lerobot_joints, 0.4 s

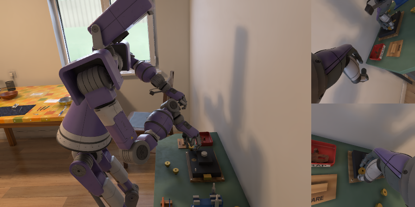R joints 36 8 -53 108 -19 -108 78, 406 -25 60, 0 0 -100, 83 -55 0, 25, tips 15 27 124, 24 68 125, 6 66 125, -10 43 56. L joints 16 83 -32 131 22 -26 30, 390 248 137, 34 6 -94, -71 67 -22, 10, tips 18 -29 107, 18 -64 108, 6 -44 74, -10 -41 66. Torso joints 493. Base. Camera 266 -961 686, -2 92 -38, 100 -1 -6
{"right_j1.pos": 36.0, "right_j2.pos": 7.8, "right_j3.pos": -52.6, "right_j4.pos": 107.6, "right_j5.pos": -18.6, "right_j6.pos": -108.1, "right_j7.pos": 78.0, "right_grip.pos": 26, "right_thumb_x.pos": 15.4, "right_thumb_y.pos": 27.4, "right_thumb_z.pos": 124.2, "right_index_x.pos": 23.6, "right_index_y.pos": 68.1, "right_index_z.pos": 124.9, "right_middle_x.pos": 5.7, "right_middle_y.pos": 66.4, "right_middle_z.pos": 124.8, "right_ring_x.pos": -9.8, "right_ring_y.pos": 42.7, "right_ring_z.pos": 55.7, "left_j1.pos": 15.7, "left_j2.pos": 83.2, "left_j3.pos": -31.8, "left_j4.pos": 131.4, "left_j5.pos": 21.8, "left_j6.pos": -26.1, "left_j7.pos": 29.9, "left_grip.pos": 10, "left_thumb_x.pos": 17.7, "left_thumb_y.pos": -29.2, "left_thumb_z.pos": 106.7, "left_index_x.pos": 17.7, "left_index_y.pos": -64.3, "left_index_z.pos": 107.9, "left_middle_x.pos": 6.4, "left_middle_y.pos": -43.6, "left_middle_z.pos": 73.8, "left_ring_x.pos": -9.9, "left_ring_y.pos": -40.6, "left_ring_z.pos": 65.6, "t1.pos": 493.0, "forward.pos": 0.0, "left.pos": 0.0, "turn_left.pos": 0.0}

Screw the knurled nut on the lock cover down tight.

{"right_j1.pos": 41.1, "right_j2.pos": 28.4, "right_j3.pos": -56.7, "right_j4.pos": 117.3, "right_j5.pos": 9.6, "right_j6.pos": -78.2, "right_j7.pos": 46.2, "right_grip.pos": 31, "right_thumb_x.pos": 15.2, "right_thumb_y.pos": 24.5, "right_thumb_z.pos": 124.2, "right_index_x.pos": 23.6, "right_index_y.pos": 68.3, "right_index_z.pos": 124.9, "right_middle_x.pos": 5.7, "right_middle_y.pos": 68.9, "right_middle_z.pos": 124.9, "right_ring_x.pos": -9.8, "right_ring_y.pos": 41.6, "right_ring_z.pos": 60.9, "left_j1.pos": 15.8, "left_j2.pos": 83.0, "left_j3.pos": -32.0, "left_j4.pos": 131.2, "left_j5.pos": 21.9, "left_j6.pos": -26.1, "left_j7.pos": 29.6, "left_grip.pos": 10, "left_thumb_x.pos": 17.7, "left_thumb_y.pos": -28.6, "left_thumb_z.pos": 106.6, "left_index_x.pos": 17.7, "left_index_y.pos": -64.2, "left_index_z.pos": 107.9, "left_middle_x.pos": 6.3, "left_middle_y.pos": -43.7, "left_middle_z.pos": 74.0, "left_ring_x.pos": -9.9, "left_ring_y.pos": -40.6, "left_ring_z.pos": 65.1, "t1.pos": 493.6, "forward.pos": 0.0, "left.pos": 0.0, "turn_left.pos": 0.0}
